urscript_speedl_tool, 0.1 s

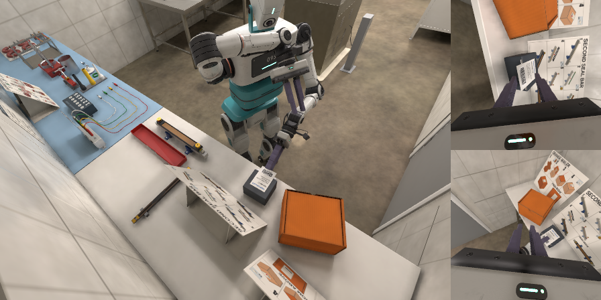R 215 599 603, 23 72 -66, -96 7 -26, 20. L 114 878 522, -51 50 -70, -29 -87 -41, 50. Base. Camera 975, -9 81 58, 99 11 0

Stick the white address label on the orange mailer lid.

speedl(in_tool([0.000, 0.000, 0.000, 0.00, 0.00, 0.00]), a=5) # right
rq_move(214) # right
speedl(in_tool([-0.005, -0.002, 0.008, 0.00, 0.00, 0.00]), a=5) # left
rq_move(156) # left
set_base([0.000, 0.000, 0.00])
